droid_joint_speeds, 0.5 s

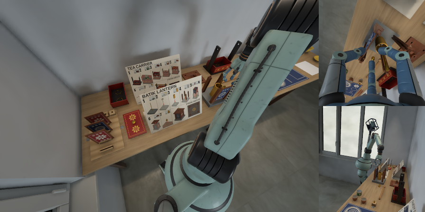R joints 64 32 88 3 60 -54, 228 -493 1049, -5 1 -100, 98 -21 -5, 36, tips 0 -26 146, 22 13 146, -23 13 146. Torso joints 311. Base. Head -32 57. Camera 28 172 1550, 46 -29 -84, -53 -85 0

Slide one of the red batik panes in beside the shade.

[-0.27, -0.67, 0.56, 0.06, -0.27, 0.24, 0.75, 0.000, 0.000, 0.000, 0.000, 0.000, 0.000, 0.000, 0.000, 0.000, 0.000, 0.000, 0.000, 0.000, 0.00, 0.00]
